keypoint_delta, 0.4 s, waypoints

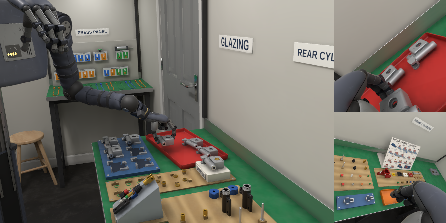R -279 55 758, 0 100 0, 90 0 -44, 96, tips 15 -12 123, 21 106 124, 4 106 125, -13 107 122, -28 104 102. L -26 508 1363, 20 98 6, -94 21 -28, 50, tips 15 -14 125, 24 -79 125, 7 -79 125, -10 -40 59, -21 -40 54. Base. Camera 566, -1 27 96, 100 3 0

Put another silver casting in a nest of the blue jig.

R499500500501500500501500500 L409498483513496504486502494t502470493i499514498m499516496r500499497l500498497 B500500500
